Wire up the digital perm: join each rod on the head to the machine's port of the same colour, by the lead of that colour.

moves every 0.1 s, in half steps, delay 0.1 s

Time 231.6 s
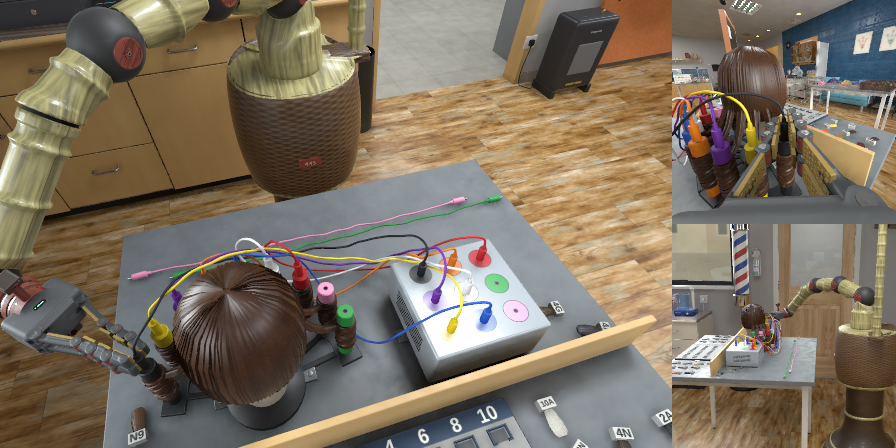C547 R423624309592504460460500408012e406559408

hold
hold
hold
R498494506
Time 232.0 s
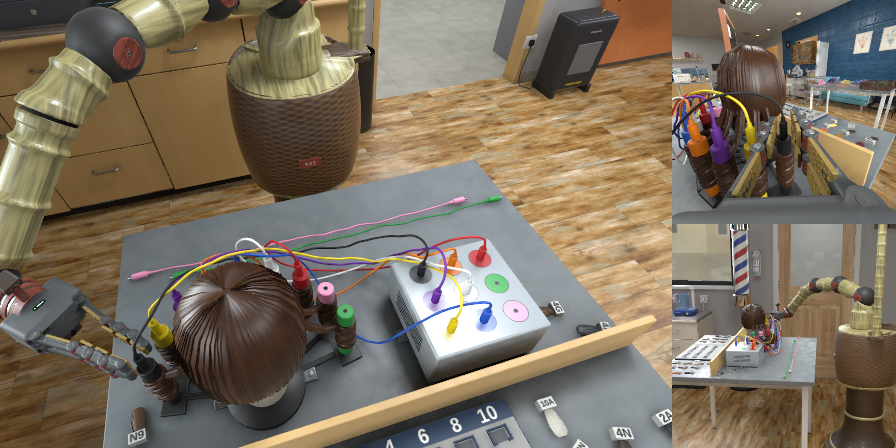C547 R423624309592504460460500408022e406559408

R490492509
R477484514501500503500
R465468522504500506500
R459444533512498513500
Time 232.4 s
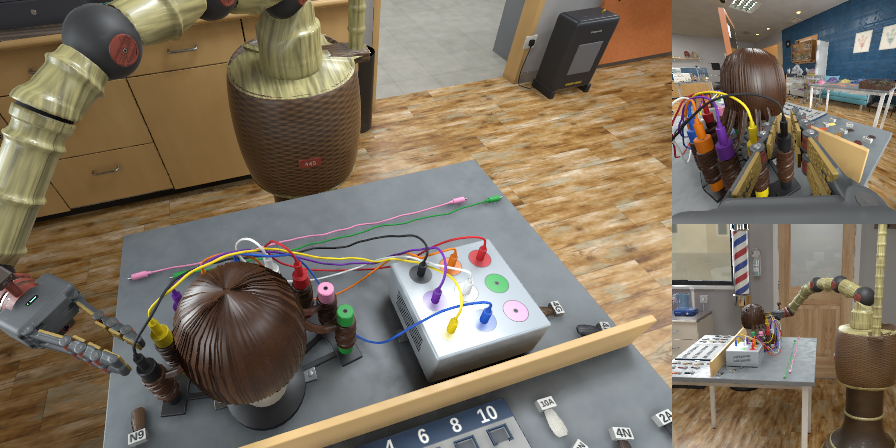C547 R420623310591505460460500408022e405558409

R456422545522494526500
R453414561531490545500
R451424582538486561500
R452454601539482574500
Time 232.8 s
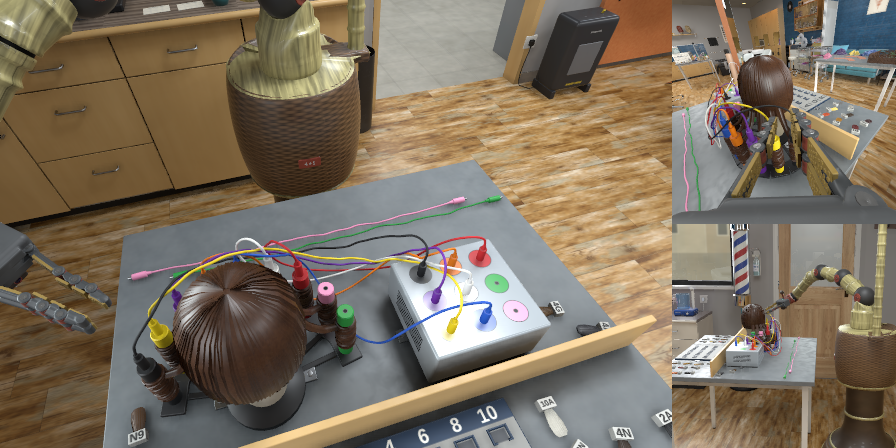C547 R410608320589532467463507407022e403536416

R454488613537478584500
R459520617530474590500
R463546617523470592500
R468566610512466587500
